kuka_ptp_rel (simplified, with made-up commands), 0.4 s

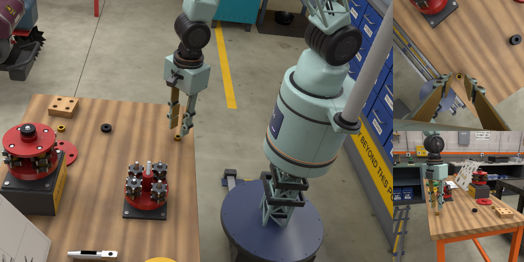R joints -20 33 137 3 10 -27, 518 182 66, 0 1 -100, 70 -72 -1, 39. Torso joints 164. Camera 615 1255 924, -11 -77 -63, -99 4 13

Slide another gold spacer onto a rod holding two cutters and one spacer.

PTP_REL {A1 0.57, A2 1.04, A3 0.43, A4 1.66, A5 -1.55, A6 -2.76}
